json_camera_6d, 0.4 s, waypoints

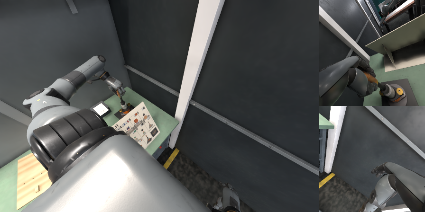R 305 459 543, -1 62 79, 64 -60 47, 96, tips 17 -13 122, 29 106 123, 6 107 125, -18 107 121. L -291 -82 765, 3 63 78, -97 -18 18, 13, tips 17 -34 123, 25 -63 124, 6 -63 124, -14 -43 56. Base. Head 40 52. Camera 1594, 0 -62 -78
{"right": {"position": [0.305, 0.459, 0.543], "rotation": [-0.765, -0.511, 0.393, 0.644, -0.600, 0.474], "gripper": 0.096, "thumb": [0.017, -0.013, 0.122], "index": [0.029, 0.106, 0.123], "middle": [0.006, 0.107, 0.125], "ring": [-0.018, 0.107, 0.121]}, "left": {"position": [-0.291, -0.082, 0.765], "rotation": [-0.253, 0.756, -0.603, -0.967, -0.179, 0.181], "gripper": 0.013, "thumb": [0.017, -0.034, 0.123], "index": [0.025, -0.063, 0.124], "middle": [0.006, -0.063, 0.124], "ring": [-0.014, -0.043, 0.056]}, "base": [0.000, 0.000, 0.000], "head": [0.698, 0.900]}

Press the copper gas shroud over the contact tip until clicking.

{"right": {"position": [0.305, 0.459, 0.543], "rotation": [-0.765, -0.511, 0.392, 0.644, -0.602, 0.472], "gripper": 0.096, "thumb": [0.017, -0.013, 0.122], "index": [0.029, 0.106, 0.124], "middle": [0.006, 0.107, 0.125], "ring": [-0.018, 0.107, 0.121]}, "left": {"position": [-0.291, -0.084, 0.764], "rotation": [-0.254, 0.756, -0.603, -0.967, -0.181, 0.181], "gripper": 0.000, "thumb": [0.017, -0.033, 0.123], "index": [0.025, -0.063, 0.124], "middle": [0.006, -0.063, 0.124], "ring": [-0.014, -0.043, 0.056]}, "base": [0.000, 0.000, 0.000], "head": [0.697, 0.900]}
